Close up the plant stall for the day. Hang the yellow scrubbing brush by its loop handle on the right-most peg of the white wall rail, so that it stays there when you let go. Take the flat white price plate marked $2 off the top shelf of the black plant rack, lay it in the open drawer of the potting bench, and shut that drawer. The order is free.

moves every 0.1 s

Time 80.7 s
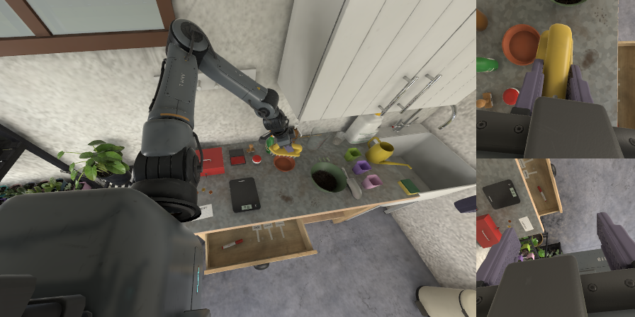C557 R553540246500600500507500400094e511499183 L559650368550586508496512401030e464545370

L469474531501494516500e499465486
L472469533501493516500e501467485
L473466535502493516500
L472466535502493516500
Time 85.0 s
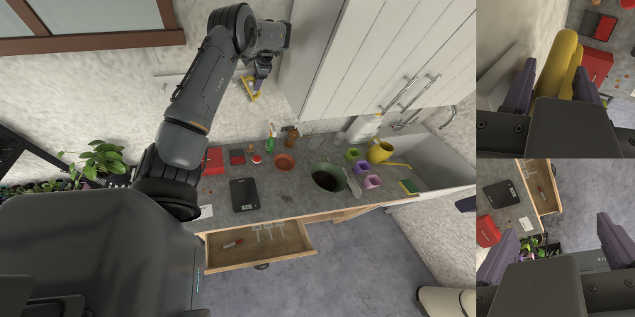C557 R553540246500600500507500400094e511499183 L521616442483597519513522403046e495536359

L507467493
L505469491500499500500
L506473486502499500500
L507479479503500501500
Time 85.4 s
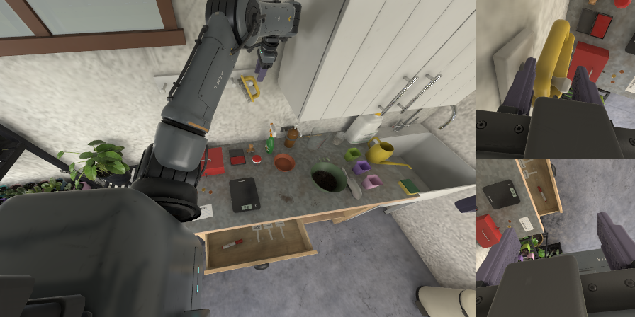C557 R553540246500600500507500400094e511499183 L524602437483596521514523404046e496528354

L508489468505500501500
L508496459507500501540e471473491
L502501455505499499540e460483501
L495504455502498496540e454489505
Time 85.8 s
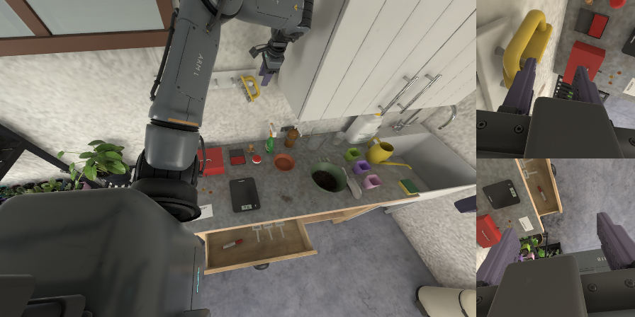C557 R553540246500600500507500400094e511499183 L526600421483594529514531406046e483517351

L485508456497498494540
L478510457494497492540
L474512457492496490500
L473512457491496489500
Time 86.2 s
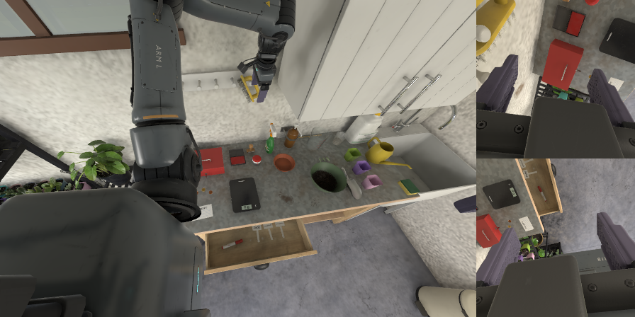C557 R553540246500600500507500400094e511499183 L518603402494597523521524405086e458517353

L473514458491497490500e441511497
L472516461491496491500e446512492
L472519466492496492500e451513491
L472523472494496494500e454520494
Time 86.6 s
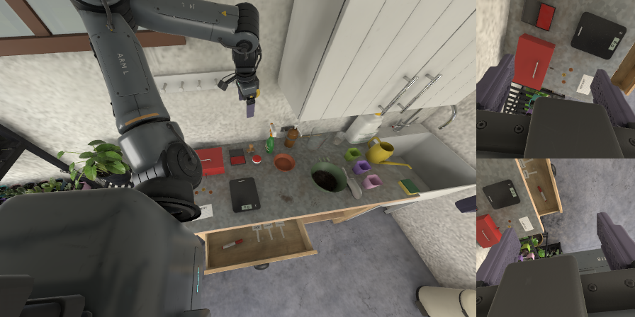C557 R553540246500600500507500400094e511499183 L505610385507599511529509405094e433522351

L472527478495495496500e461526498
L472531484496495497500
L471535490497494499500
L471538495498494500500
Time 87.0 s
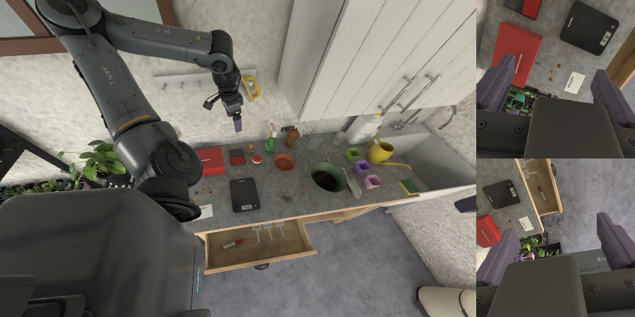C557 R553540246500600500507500400094e511499183 L493624377511599507537502407094e419531349

L471539497498494500500
L472537497498495501500
L483523498499497501500
hold
